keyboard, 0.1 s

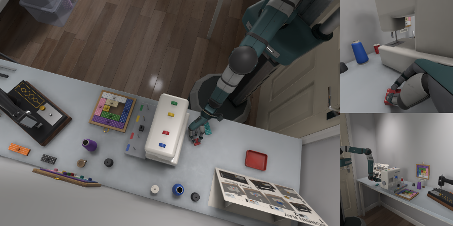R 199 1113 235, 12 66 -74, -99 0 -16, 2, tips 15 34 124, 16 58 125, 7 44 71. Base. Camera 1141, 5 94 33, 100 -5 0

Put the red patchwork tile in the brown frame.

> r12 x2 middle 0 0 -1
